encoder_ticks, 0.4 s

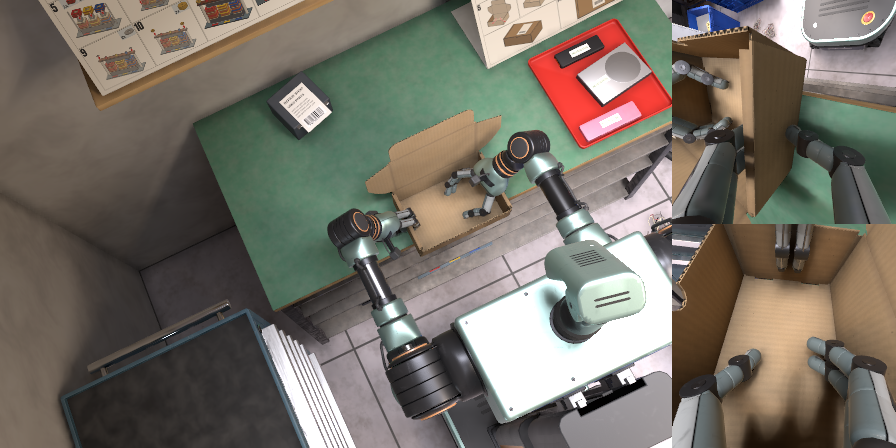R joints 6 -6 86 37 -90 -7, 448 -37 842, 1 68 -73, 99 10 11, 50, tips 0 -34 145, 12 33 147, -12 34 147. L joints 5 -1 93 33 -96 -84, 447 106 854, 1 -55 -83, -2 83 -55, 6, tips 0 10 142, 12 -12 145, -12 -13 145. Torso joints 801. Base. Camera -18 260 2571, 30 0 -95, -41 -90 -13
2111,1977,3023,2466,1022,1966,50,0,-34,145,12,33,147,-12,34,147,2104,2040,3111,2422,955,1091,6,0,10,142,12,-12,145,-12,-13,145,801,0,0,2048

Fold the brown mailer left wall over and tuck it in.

2115,1979,3005,2466,1029,1963,57,0,-37,146,12,33,146,-12,42,148,2108,2004,3111,2325,942,1085,0,0,-10,132,12,6,136,-12,3,138,800,0,0,2048
